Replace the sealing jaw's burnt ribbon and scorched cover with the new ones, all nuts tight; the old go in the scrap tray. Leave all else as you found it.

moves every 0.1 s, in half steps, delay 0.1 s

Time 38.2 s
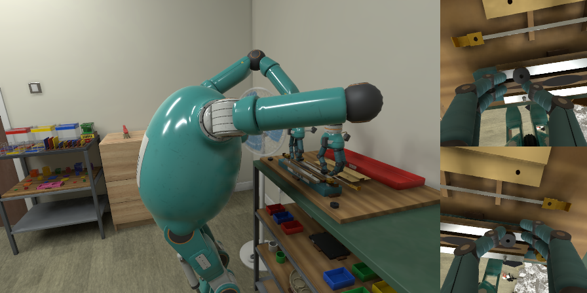C516 R597591469501600502544502410027t500475647i512518646m488519647e580521395 L582593511500600499504499400027t500525646i512481647m488482647e543488554

R471504526t500508498m500501500 L518504463t500490498
R522500546t500503499 L463500468t500496499i500499500e493478473
R559498541 L429500488t500499500
R556500509t500499500i500492498 L440502517m500509498
R529498474m500493499 L480500536i500506498
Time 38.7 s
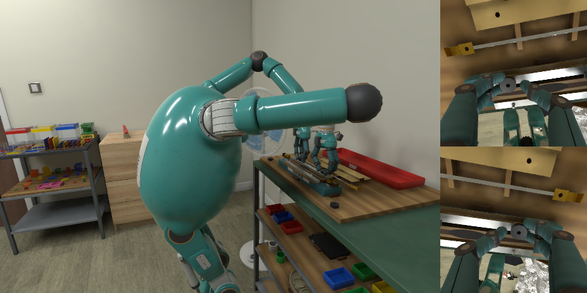C516 R597591473500600501544501410025t500481645i512521647m488525648e582522400 L581592506500600500504500400025t500519645i512475648m488479647e542486551

R481500455i500499500m500495499 L537500532t500501500i500504499m500502500
R441500461m500498500e478486454 L570500510
R439506488e492490485 L562500485
R474502529t500507499 L516504463t500492498m500499500
R520500547t500502500 L463502468
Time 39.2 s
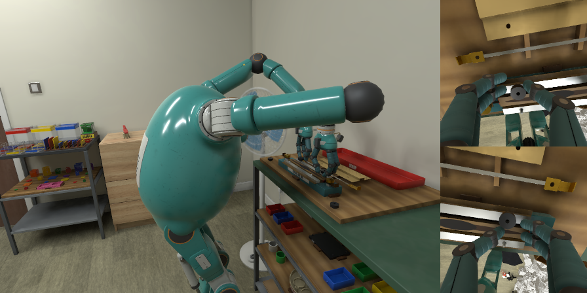C516 R590591467500600502544501410024t500478646i512519647m488519647e579520393 L590592509500600500504500400024t500522646i512481646m488481647e545491552

R559498541 L429498487t500499500m500502499
R556500509i500492498 L442500516m500508498e477466514
R531500474m500492498 L482500535
R480500453 L536500530
R441498461 L571500512m500500501
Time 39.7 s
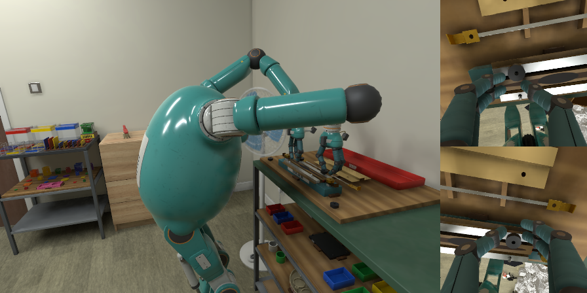C516 R599591469500600501544501410023t500479646i512519646m488519647e580521395 L581592511500600500504500400023t500521646i512480647m488481646e542487554

R440506490i500501500 L562500485
R469506524t500506498m500501500e507494521 L520504464t500491498
R507500527t500502499 L485500479t500497499
R534498512i500499500 L462500503t500499500m500502499
R528502504i500494499 L469502508t500501500m500506498
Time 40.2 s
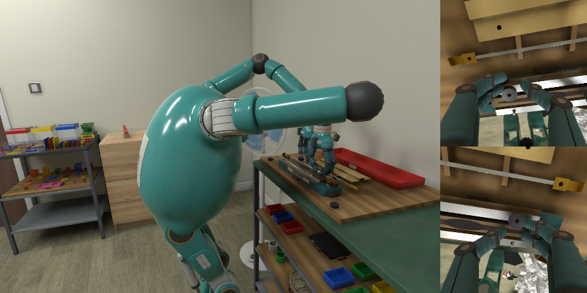C516 R591591470500600501544501410024t500481645i512524647m488519646e580521396 L588592507500600500504500400024t500519645i512481646m488477648e544490551

hold
Rt500499501i500498500 Lm500501499
Rm500499500
hold
hold
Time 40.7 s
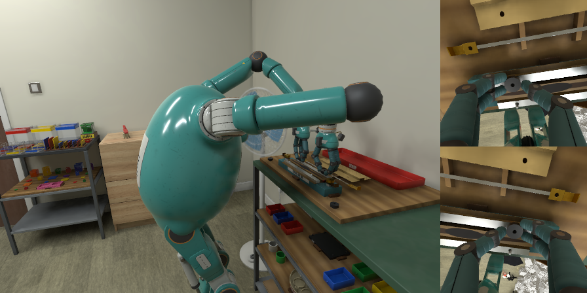C516 R594591470500600501544501410023t500480646i512519647m488520646e581521397 L585592508500600500504500400023t500521645i512481646m488481646e544489552

hold
R500500500500496500500t500503500i500497500m500498500 L500500500500496500500t500498500i500502500m500501500
R500500500500494500500t500506500i500495500m500496500 L500500500500494500500t500495500i500505500m500504500
R500502500500492500500i500495500 L500500500500492500500
R500502500500484500500t500502499i500499499m500499500 L500500500500484500500t500499500i500501500m500499500
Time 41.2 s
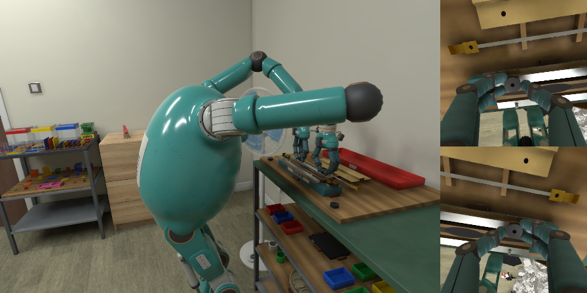C516 R594591470500600501547501412019t500481646i512517647m488518647e580521397 L585592508500600500507500400020t500519646i512482647m488482646e544489551

R500500500500446500500t500507496i500494497m500495498 L502500500500446500500t500494497i500504498m500504498e497486478
R500500500500406500500t500513494i500490496m500491497 L502500501500406500500t500488495i500508497m500508497
R500498498500386500500t500517492i500487495m500488495 L500498502500386502500t500484493i500512495m500512496
R500496498500390500500t500516494 L500496502500390502500e488476460
R500496500500432500500 L500496502500432500500t500485494i500512496m500511496
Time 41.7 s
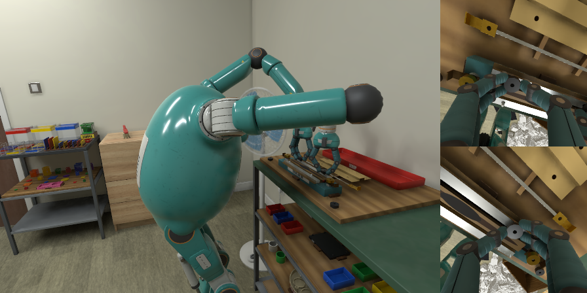C516 R594591470500600501589501455017t500483645i512516646m488517646e581522396 L585592508500600500564500423017t500517645i512484646m488483646e542485546

R500496500500476500500
L500498500500498500500
hold
R500498500500506500500 L500498500500502500500
R500482500500524500500e498484499 L500482500500516500500e499500523
